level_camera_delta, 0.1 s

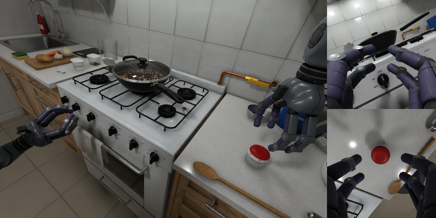R 348 304 330, 0 100 0, -7 0 -100, 79, tips 22 -49 176, 22 49 176, -22 49 176, -22 -49 176. L -373 439 530, 74 -36 57, 67 41 -62, 25, tips 22 22 176, 22 -22 176, -22 -22 176, -22 22 176. Camera 1352, 4 58 81, 100 -8 0

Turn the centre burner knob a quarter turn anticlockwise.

R511506504500486500501t500500500i500501500m500501500r500499500 L496542504469489498500t500500500i500500500m500500500r500500500
